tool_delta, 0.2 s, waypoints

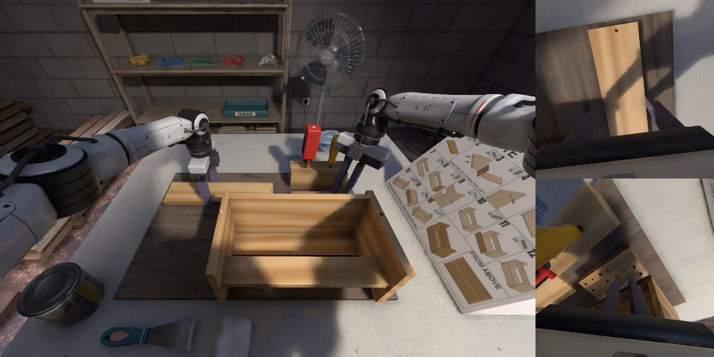R 213 441 412, -22 95 -21, 71 0 -71, 18. L -191 507 479, 0 100 0, 0 0 100, 90. Base. Head 0 43. Camera 533, 0 68 73, 100 0 0

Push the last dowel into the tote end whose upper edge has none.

R500500501500500500500 L500500500500500500490 B500500500 E501500
